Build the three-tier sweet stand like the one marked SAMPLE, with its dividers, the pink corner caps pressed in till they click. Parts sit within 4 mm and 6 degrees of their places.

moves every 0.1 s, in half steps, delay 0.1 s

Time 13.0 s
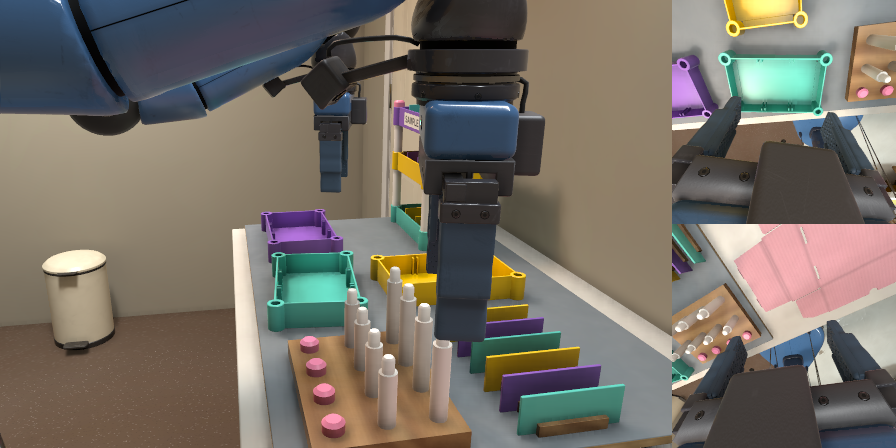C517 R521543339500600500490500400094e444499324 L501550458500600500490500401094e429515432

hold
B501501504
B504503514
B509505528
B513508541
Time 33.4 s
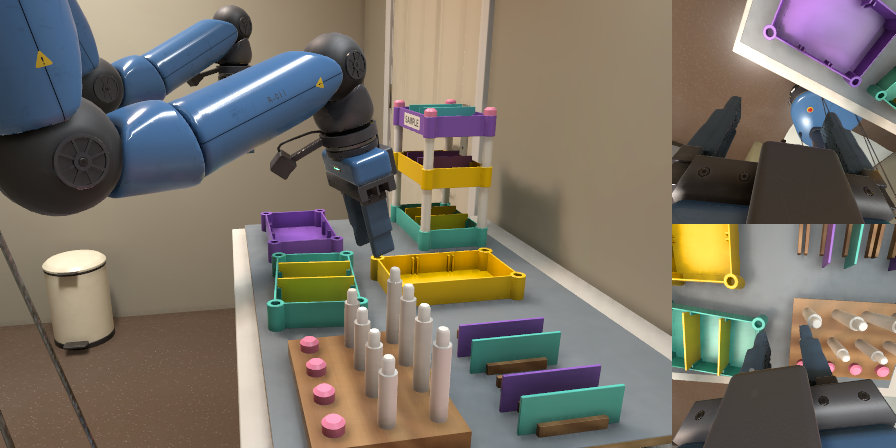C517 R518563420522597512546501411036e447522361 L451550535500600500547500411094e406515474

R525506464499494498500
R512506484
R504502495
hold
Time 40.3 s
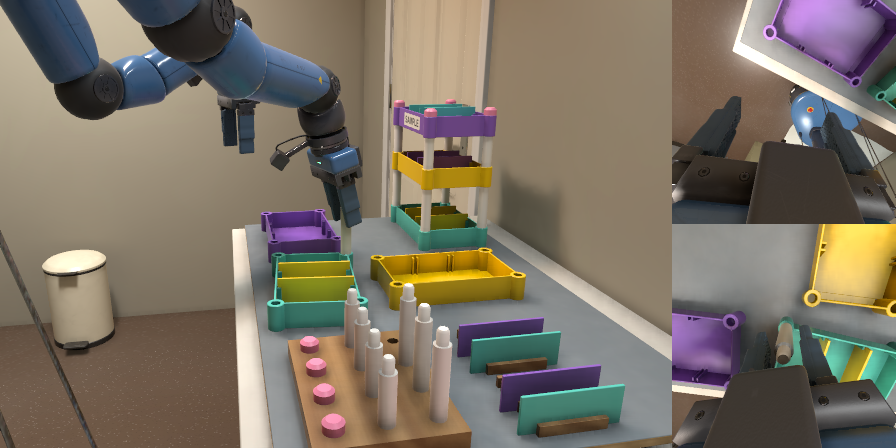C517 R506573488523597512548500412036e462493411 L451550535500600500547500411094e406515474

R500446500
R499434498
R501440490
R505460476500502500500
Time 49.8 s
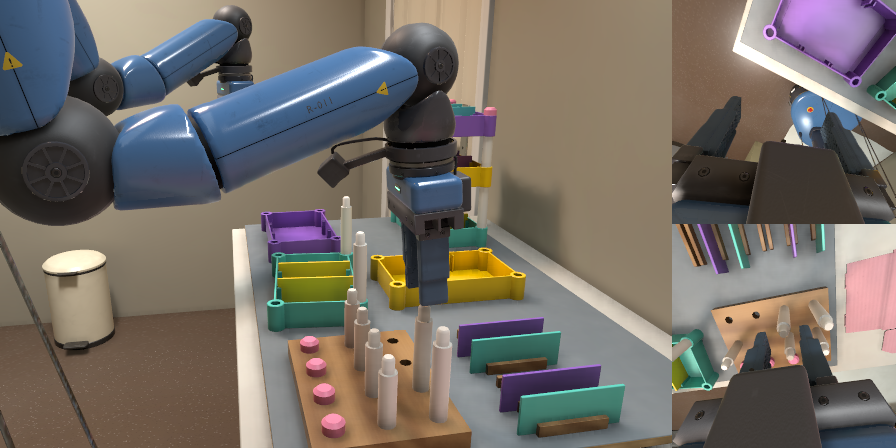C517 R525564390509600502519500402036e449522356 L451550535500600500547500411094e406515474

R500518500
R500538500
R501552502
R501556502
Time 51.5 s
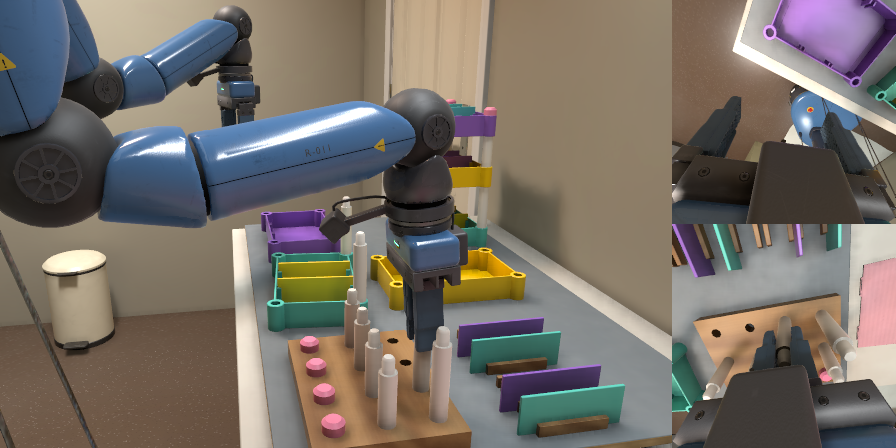C517 R526578390509600502520500402018e448522355 L451550535500600500547500411094e406515474

R500466500
R501456506
R504454519
R509462548
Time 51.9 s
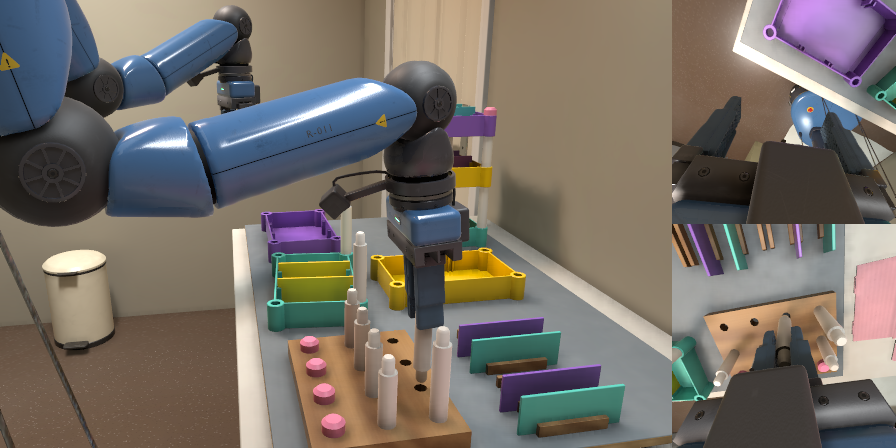C517 R526570392509600502520500402018e450522356 L451550535500600500547500411094e406515474

R515474577
R512482595
R506486601
R498488603
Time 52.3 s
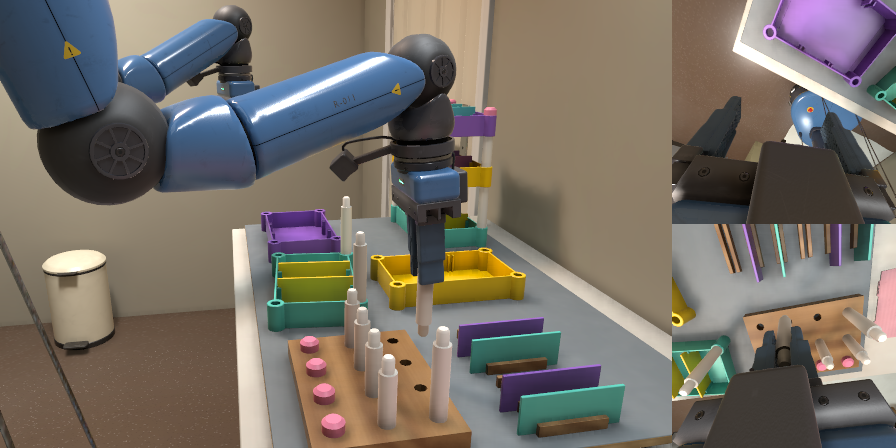C517 R528565411509600501520499402018e458518365 L451550535500600500547500411094e406515474

R491488603
R483490602
R477490599
R470492599
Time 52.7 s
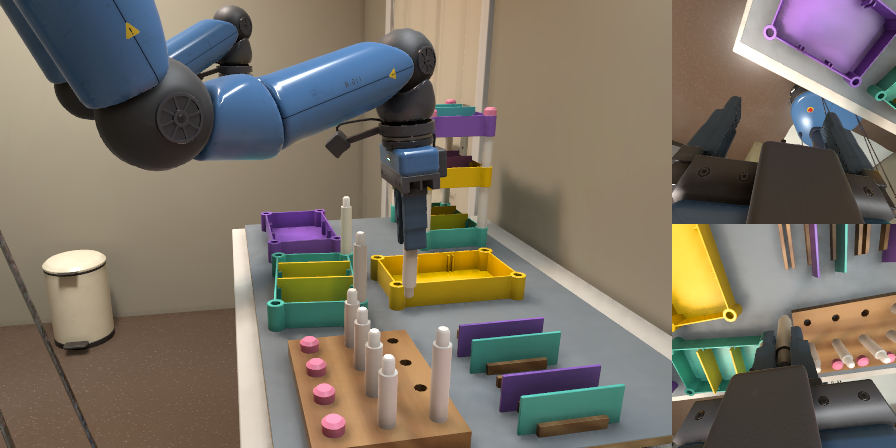C517 R524563437509600501520500402018e463514377 L451550535500600500547500411094e406515474

R463492596
R457494592
R448494590
R441494585
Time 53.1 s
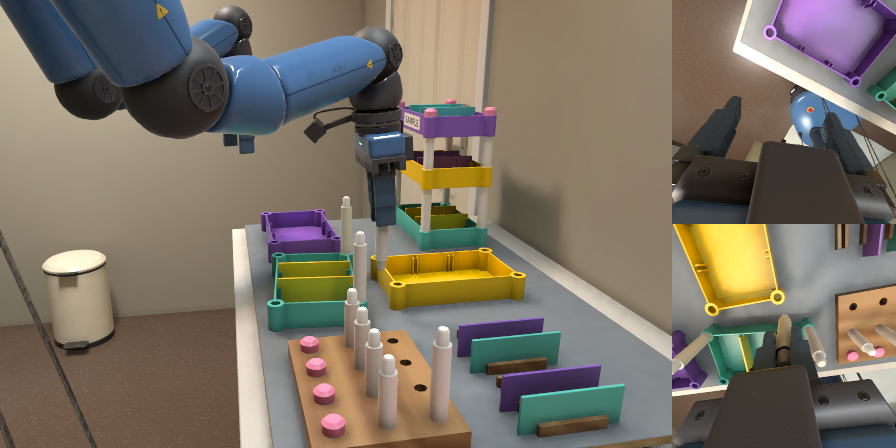C517 R514562457509600501520500402018e464508389 L451550535500600500547500411094e406515474

R435496579
R430498575
R424500572
R417502565
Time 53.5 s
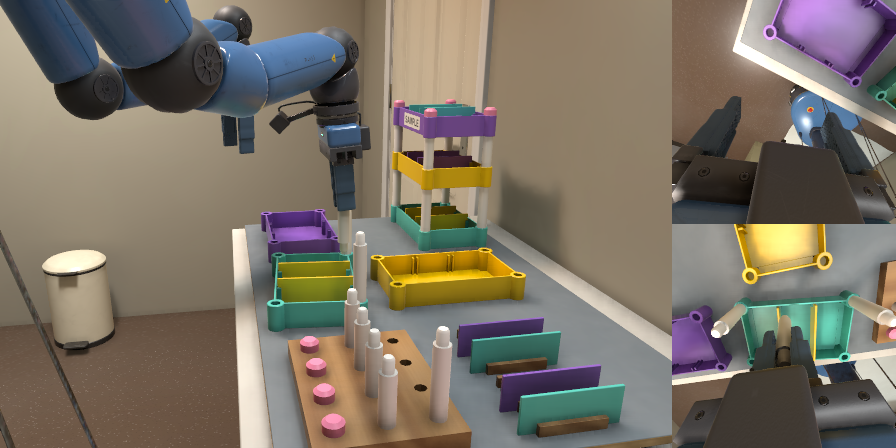C517 R500562472509600502520500402018e459504399 L451550535500600500547500411094e406515474

R415504557
R413510549
R415514540
R434520527
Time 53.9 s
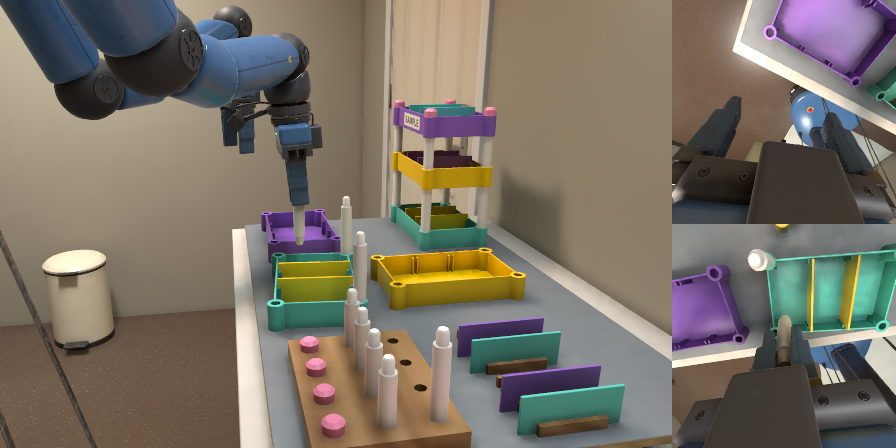C517 R481564483509600502520500402018e452501406 L451550535500600500547500411094e406515474

R460522514
R482514506501502502500
hold
hold
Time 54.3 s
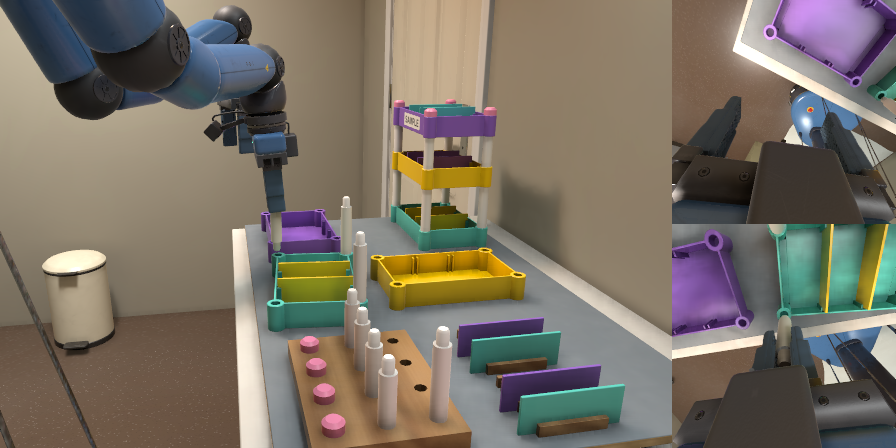C517 R476567485508600502519500402018e450501407 L451550535500600500547500411094e406515474

hold
R502504499
R503508501
R503514501
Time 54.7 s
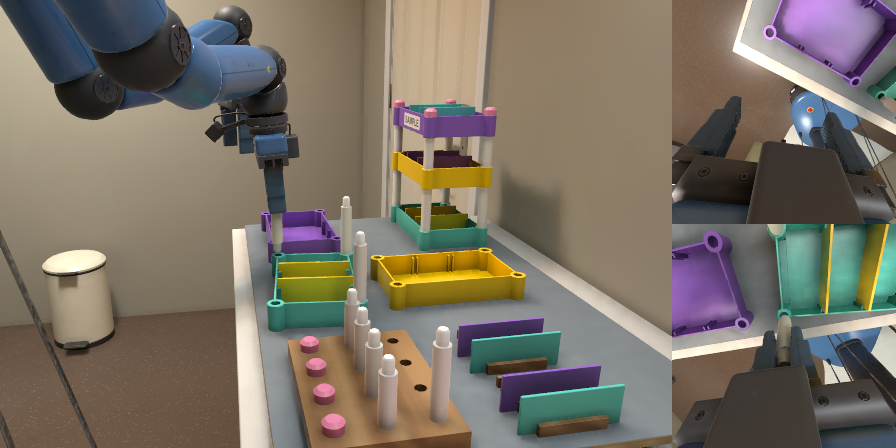C517 R476568485508600502519500402018e450500407 L451550535500600500547500411094e406515474

R500518500
R500520500
R500518500
R500512500
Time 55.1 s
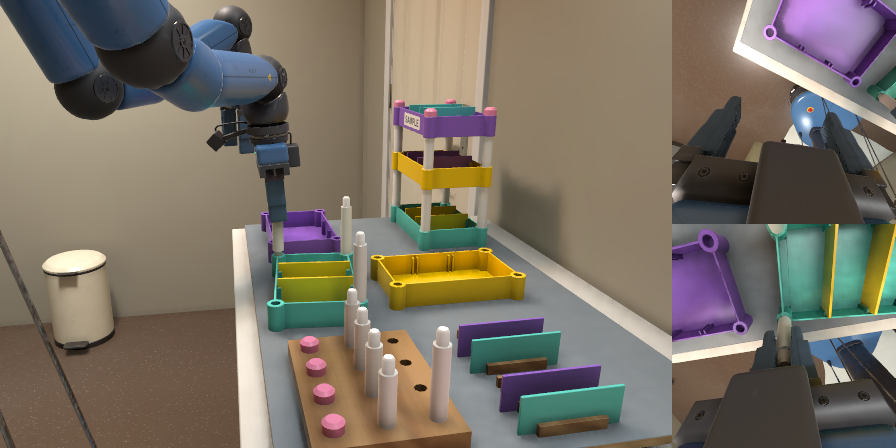C517 R476572485508600502519500402018e451499408 L451550535500600500547500411094e406515474

R500508500
hold
R500500500
hold
hold
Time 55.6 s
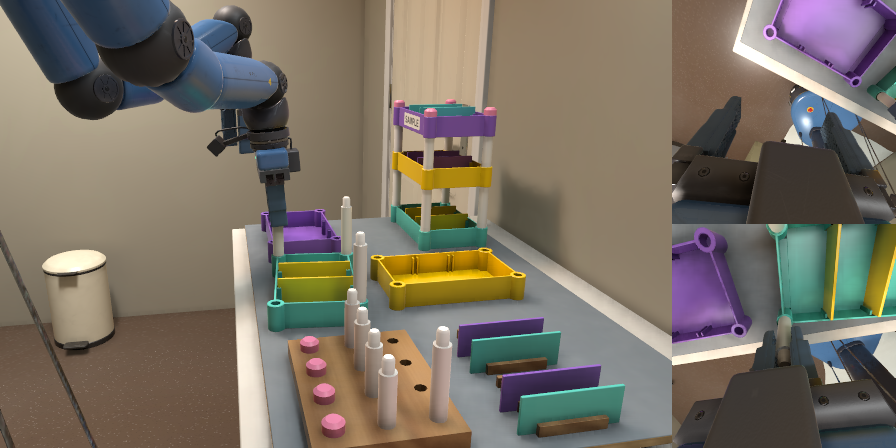C517 R476573485508600502519500402018e451499408 L451550535500600500547500411094e406515474

R500500500500500500518
hold
hold
hold
hold
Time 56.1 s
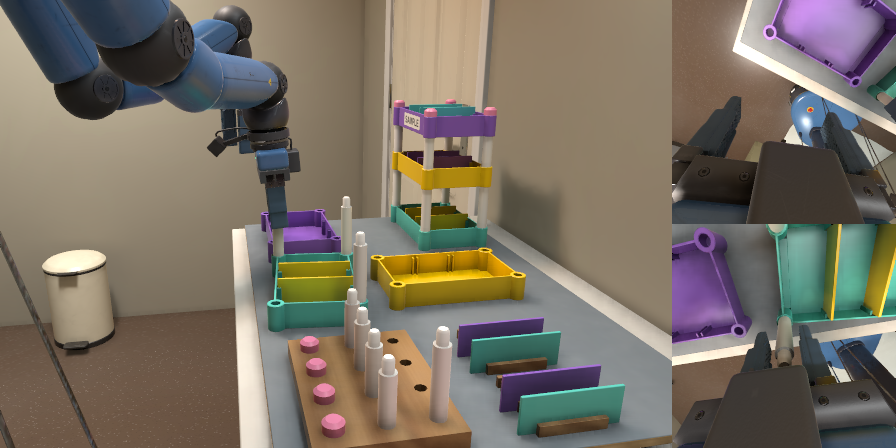C517 R476574485508600502519500402036e451499409 L451550535500600500547500411094e406515474

R499498498
R499488498
R499468498
R500448500
R500434500
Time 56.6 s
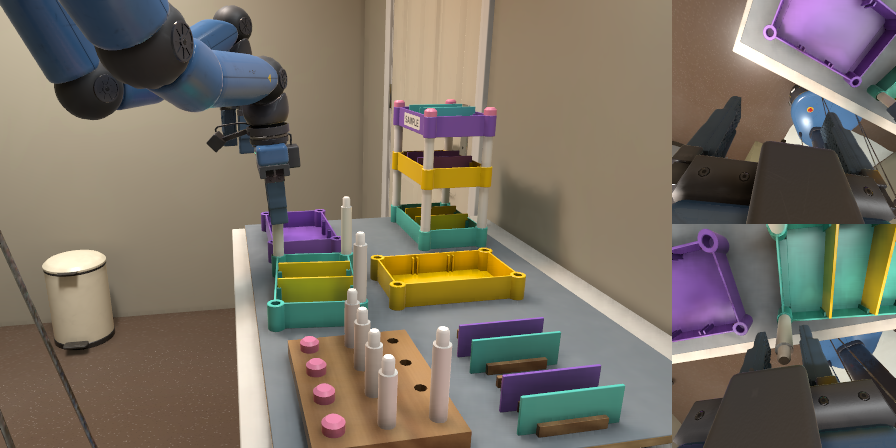C517 R476569485508600502519501402036e450500407 L451550535500600500547500411094e406515474

R502440492
R508460479
R520480456499500498500
R534490431
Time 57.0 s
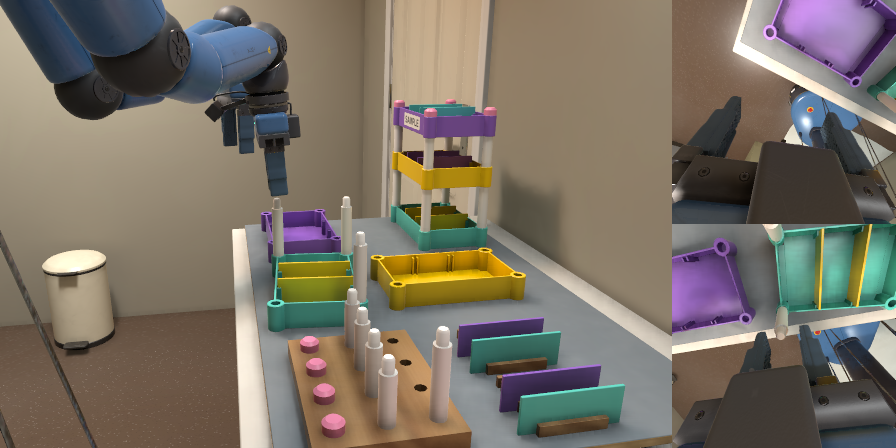C517 R478558482509600502519501402036e450504402 L451550535500600500547500411094e406515474

R542496413
R543500408499500498500
R545502407501500497500
R545502407501500497500
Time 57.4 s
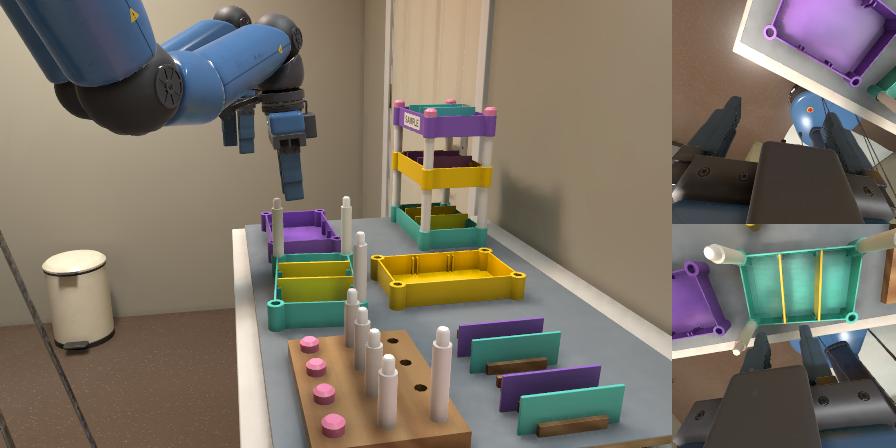C517 R487557463510599502519500402036e451513387 L451550535500600500547500411094e406515474

R543504408
R543504408498500497500
R543504408
R543504408501500497500
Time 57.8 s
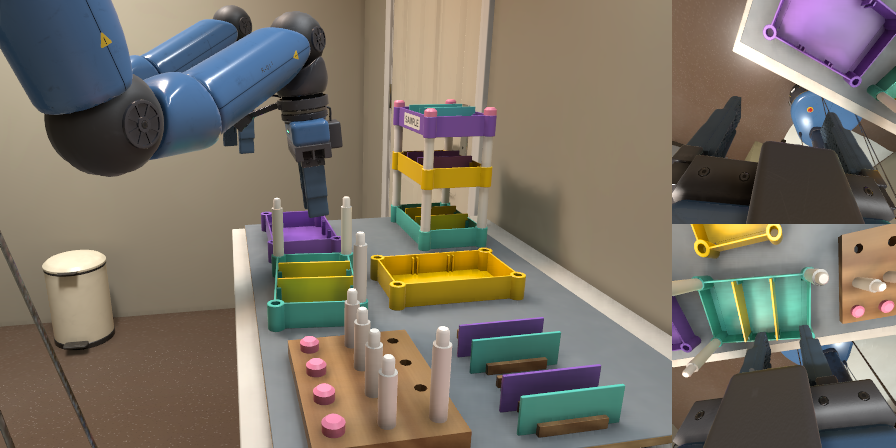C517 R497558443512599503519500402036e450519373 L451550535500600500547500411094e406515474

R543504408501500497500
R545504407498500497500
R545504407498500497500
R544506409500500496500
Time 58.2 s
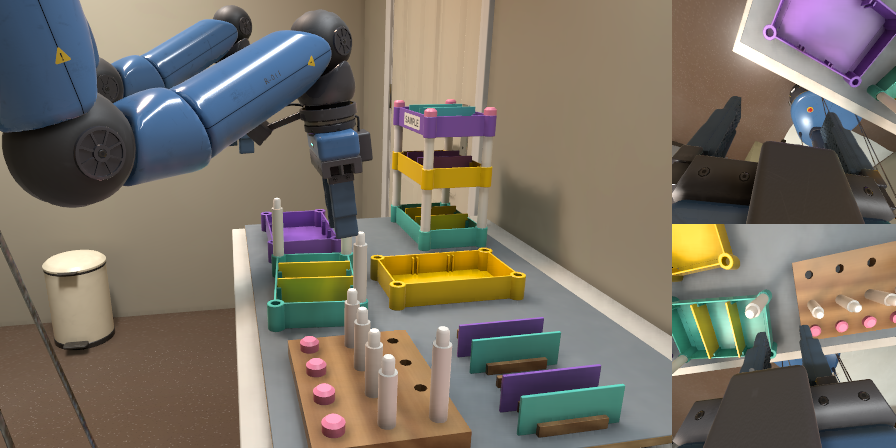C517 R506558422513599503520500402036e447521362 L451550535500600500547500411094e406515474

R544506409
R544506409
R543506408501500497500
R543508408
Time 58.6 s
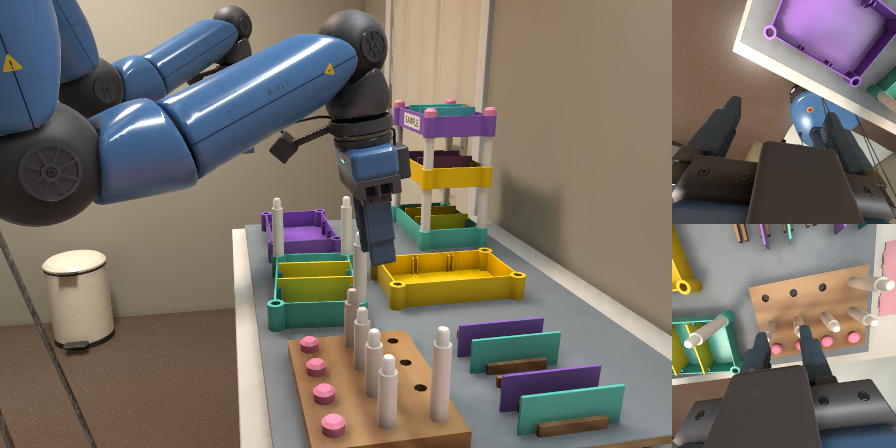C517 R517560399515599504520501402036e444523355 L451550535500600500547500411094e406515474

R544510409
R544510412498500497500
R536512423
R526512445
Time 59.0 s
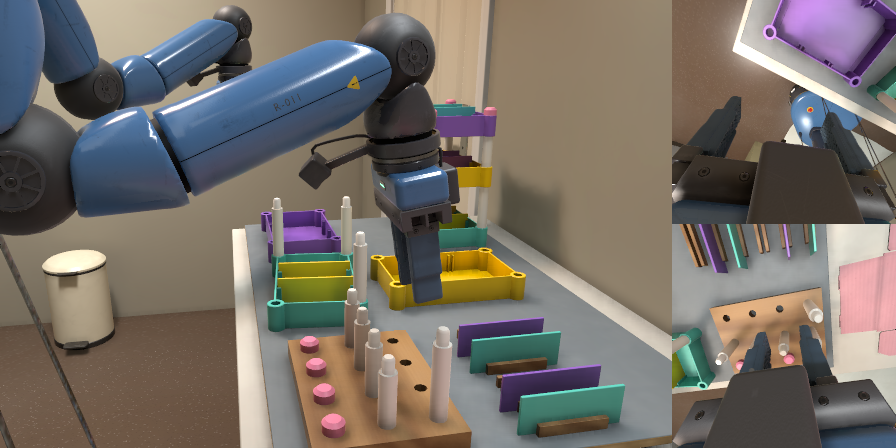C517 R526562380517599504520500402036e443523352 L451550535500600500547500411094e406515474

R517510469
R506504487
hold
hold
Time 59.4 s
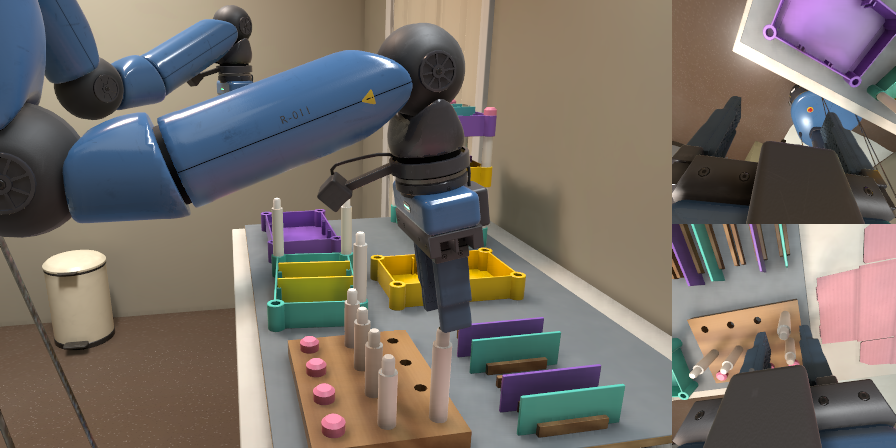C517 R528564376517599503520500402036e444523352 L451550535500600500547500411094e406515474

hold
R501518502502502499500
R501538502
R498552501
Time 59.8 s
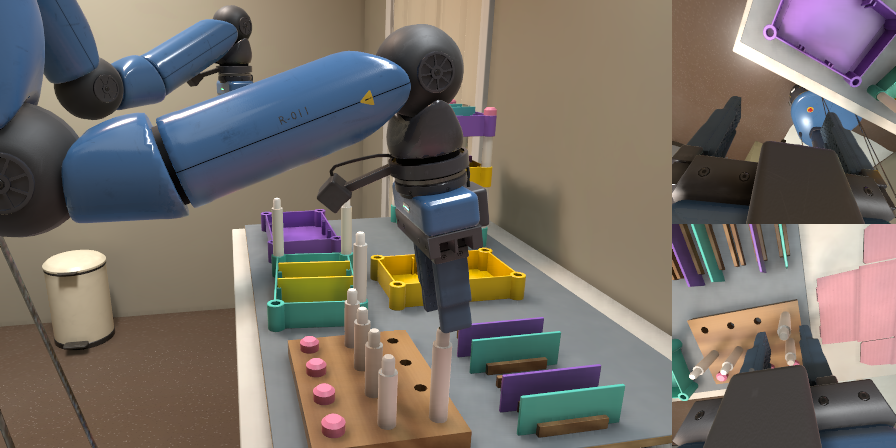C517 R529568376517598504519500402036e443523351 L451550535500600500547500411094e406515474

R499558503
R499546503
R498528501
R500512500
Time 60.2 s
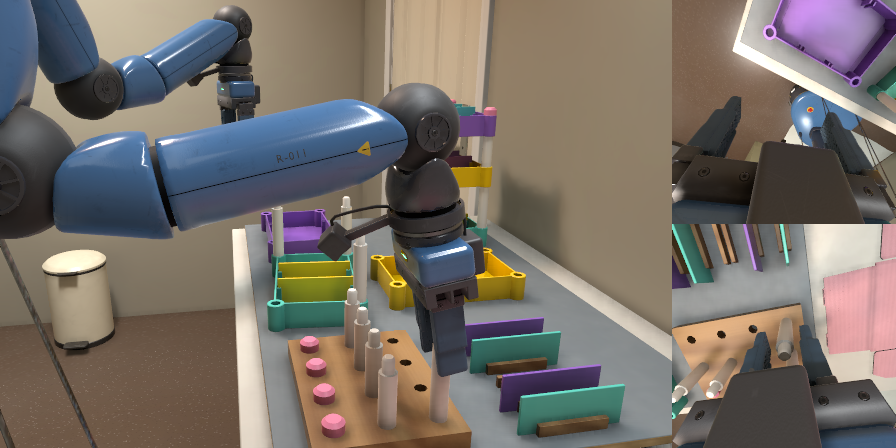C517 R528577377517598504519500402036e442523351 L451550535500600500547500411094e406515474

hold
hold
R500500500500500500464
hold
hold
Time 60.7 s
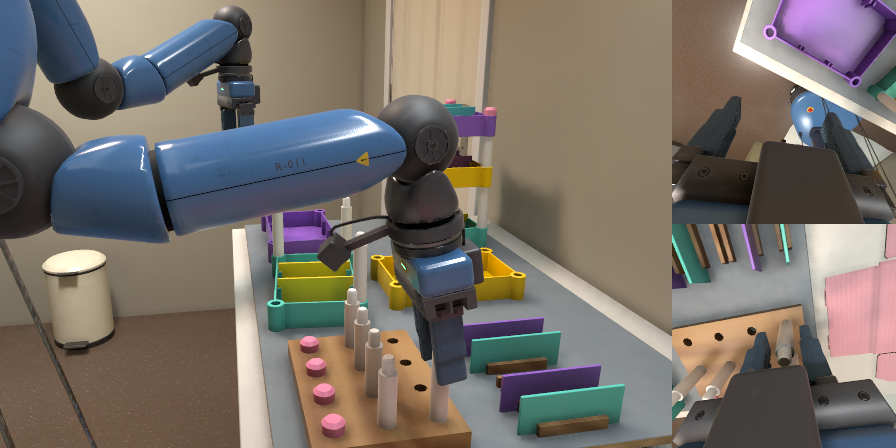C517 R528578377517598504519500402036e442523351 L451550535500600500547500411094e406515474

hold
hold
hold
R500496500
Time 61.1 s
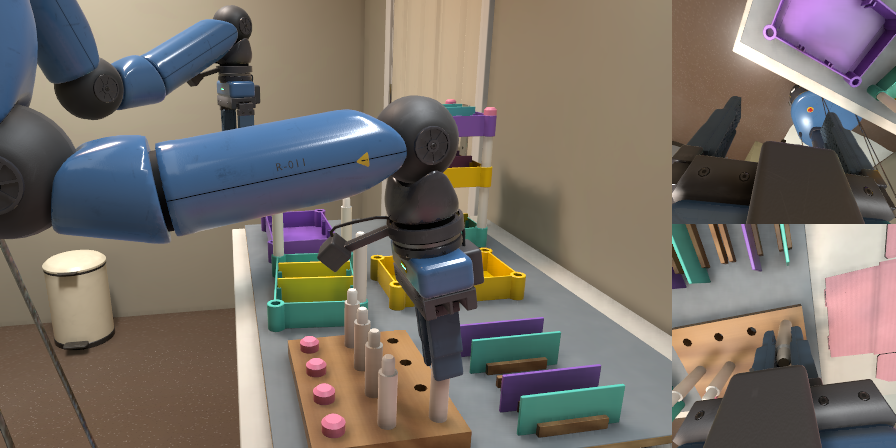C517 R528578377517598504519500402018e442523351 L451550535500600500547500411094e406515474

R500480500
R500462500
R497440502
R492420510
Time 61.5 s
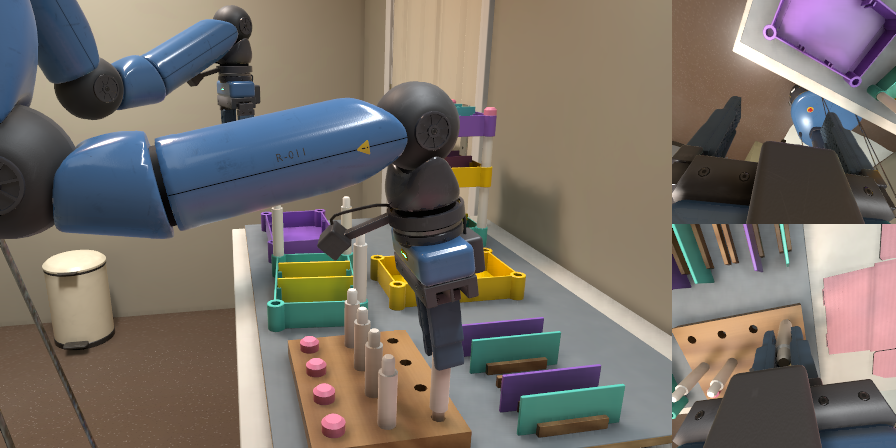C517 R528573377517598504519500402018e442523351 L451550535500600500547500411094e406515474

R481412523
R467416538
R453434555
R444454570
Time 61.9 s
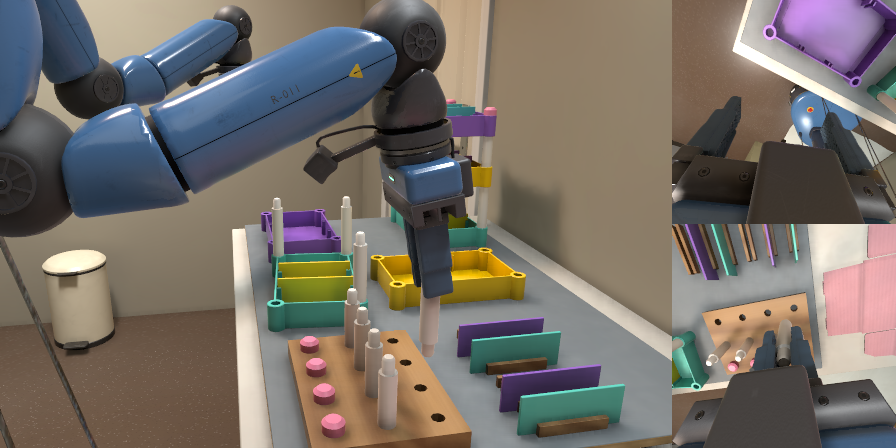C517 R523554383518598504519500402018e443523353 L451550535500600500547500411094e406515474

R437472578
R433488580
R432502581
R432510581
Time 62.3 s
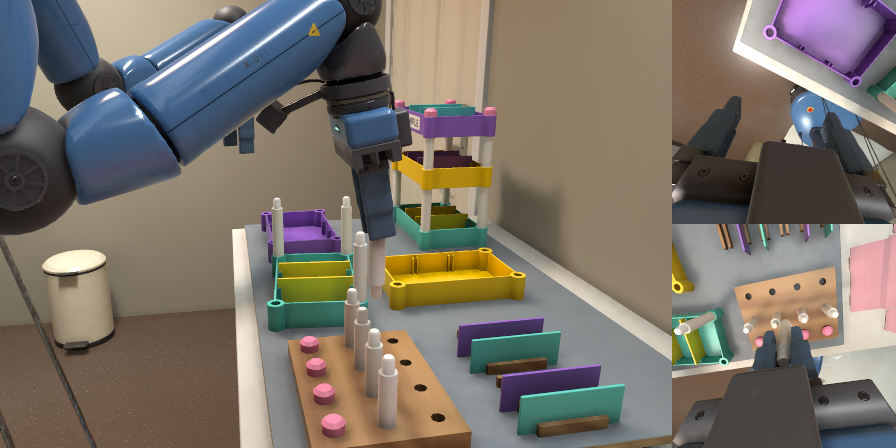C517 R507549402518598503519500402018e440523354 L451550535500600500547500411094e406515474

R433518580
R436526581
R436532581
R437538578
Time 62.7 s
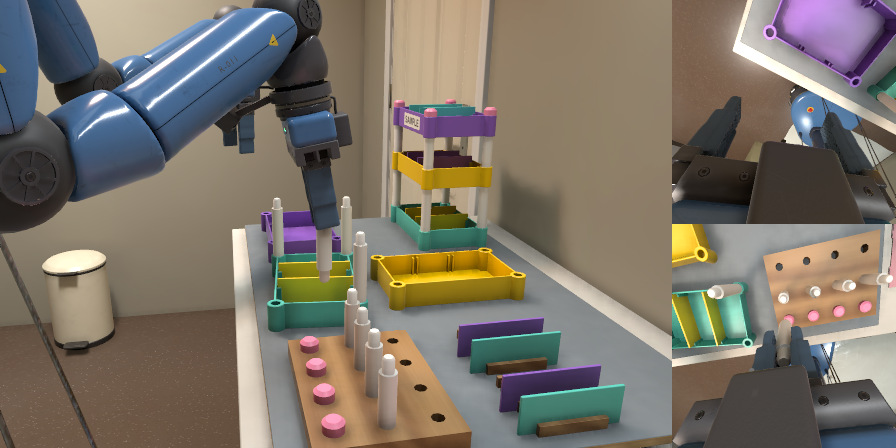C517 R495553418518598503519500402018e439523356 L451550535500600500547500411094e406515474

R439546575
R444550567
R461546548
R477540527
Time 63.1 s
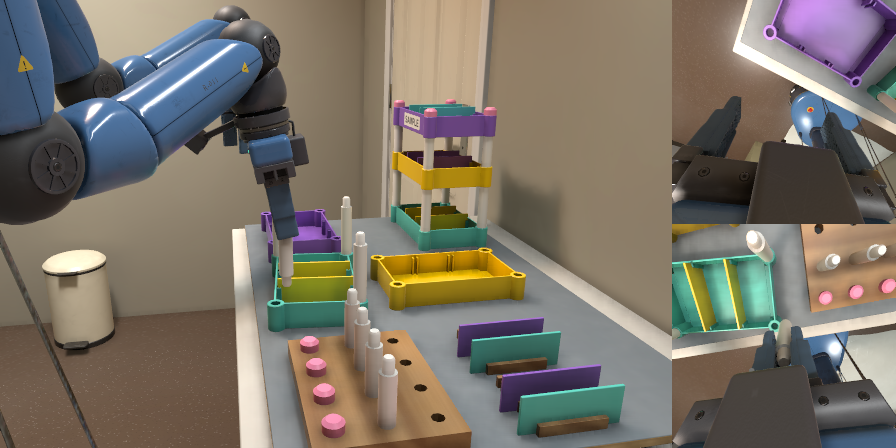C517 R482564434518598504519500402018e439522360 L451550535500600500547500411094e406515474

R488524512
R497508502500500500500
hold
hold
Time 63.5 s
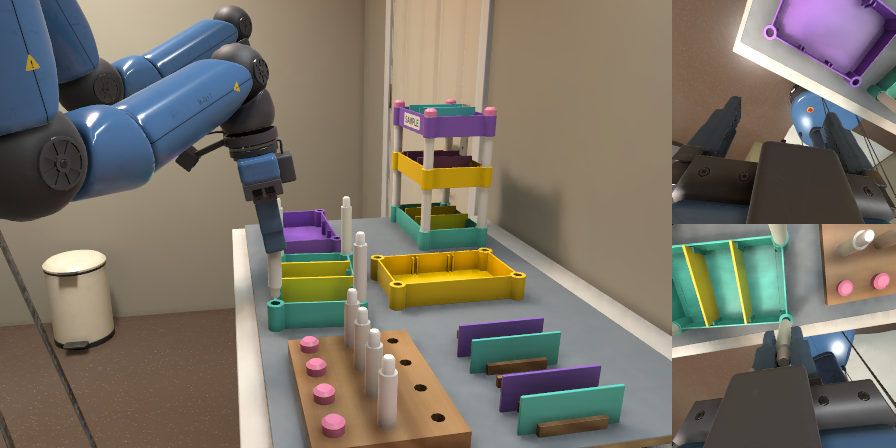C517 R481567435517598504519500402018e439522361 L451550535500600500547500411094e406515474

R500504500
R500508500
R499514498
R499518498
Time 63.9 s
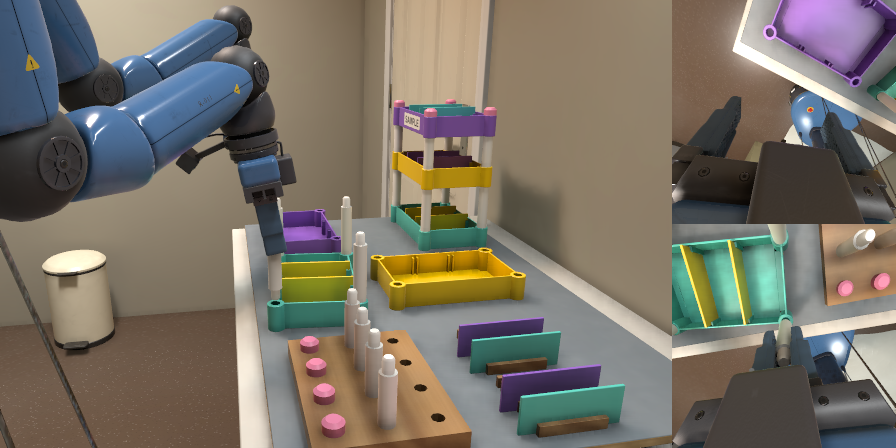C517 R481568435517598504519500402018e439522360 L451550535500600500547500411094e406515474

R500520500
R500518500
R500514500
R500508500
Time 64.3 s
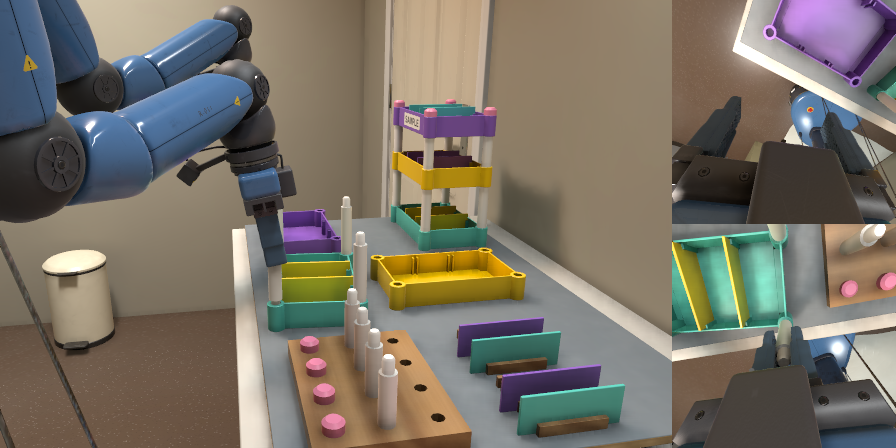C517 R481572435517598504519500402018e439522360 L451550535500600500547500411094e406515474

R499504498
hold
hold
R500500500498500501518
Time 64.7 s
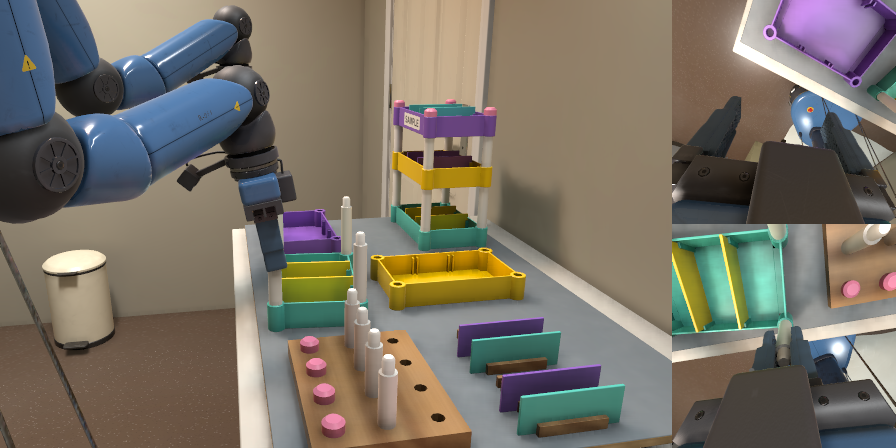C517 R480573435517598504519500402018e439522360 L451550535500600500547500411094e406515474

hold
R500500500500500500500
hold
hold
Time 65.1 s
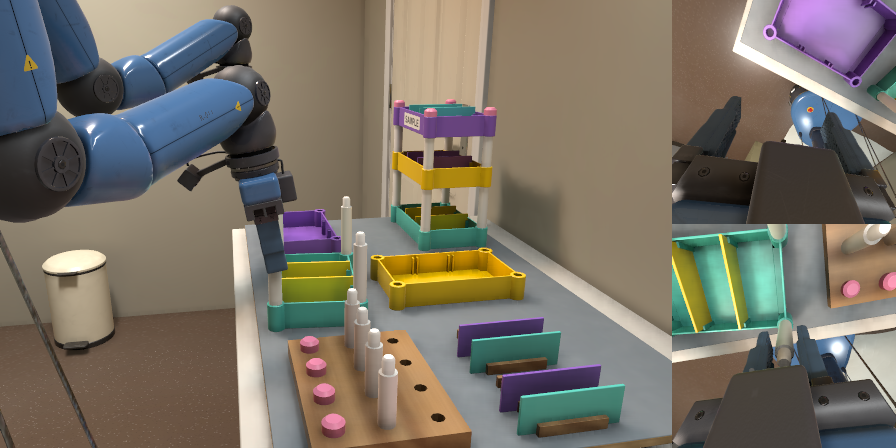C517 R480574435517598503519500402036e439522360 L451550535500600500547500411094e406515474

hold
R500494500
R500476500
R500454500
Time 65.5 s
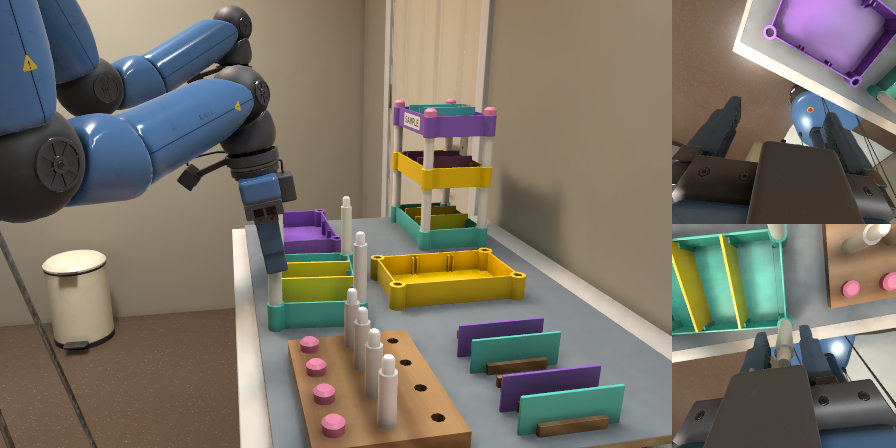C517 R481572435517598503519500402036e439522360 L451550535500600500547500411094e406515474

R500438500500498500500
R501432502500496500500
R513454511502488499500
R529482522503480498500
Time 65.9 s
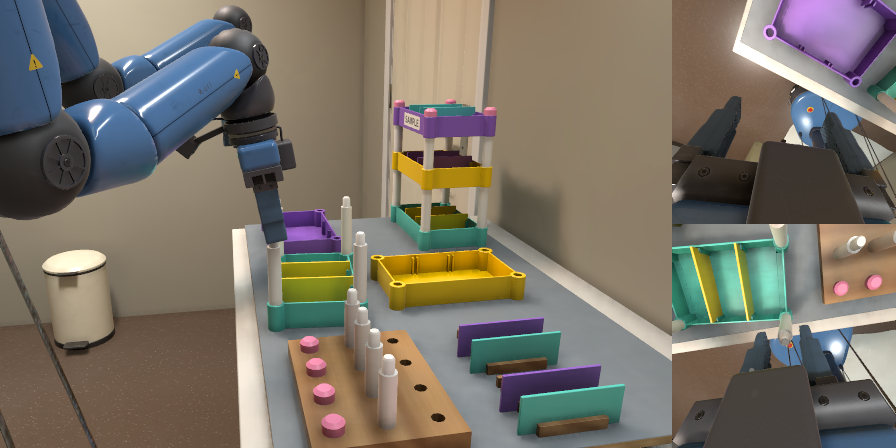C517 R481559436517598505522501402036e440522363 L451550535500600500547500411094e406515474

R539502528503472498500
R541510531505466497490
R539514531507464496500
R536514530506464494500
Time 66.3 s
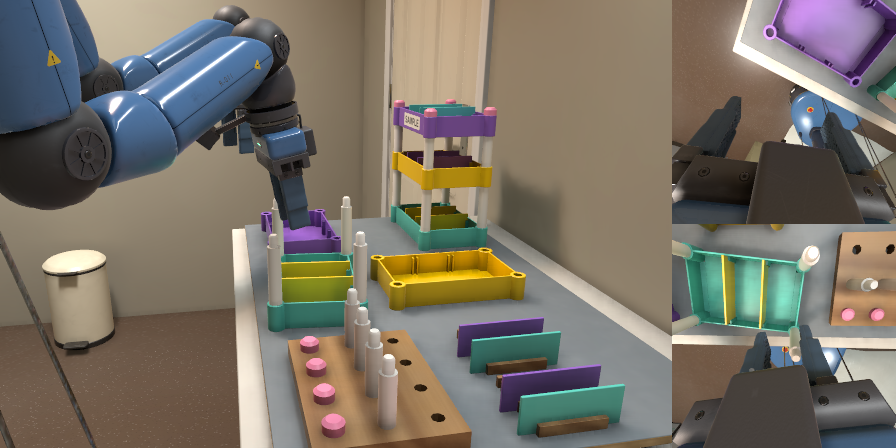C517 R489560442517598512543503410036e444521367 L451550535500600500547500411094e406515474

R532512527506464494500
R530512524507464496500
R530512524507464496500
R530514524507464496500
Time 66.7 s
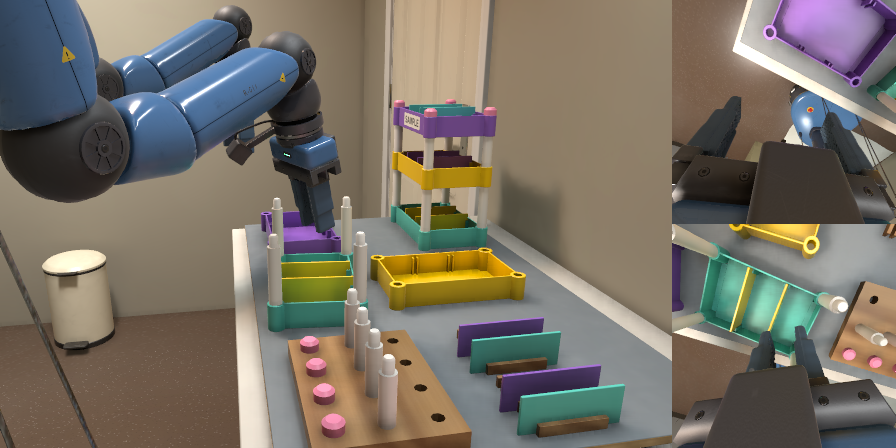C517 R497563448516597521567505426026e447520369 L451550535500600500547500411094e406515474

R527514523505464497500
R527512523505464497500
R527512523507464496500
R526514522507464496500
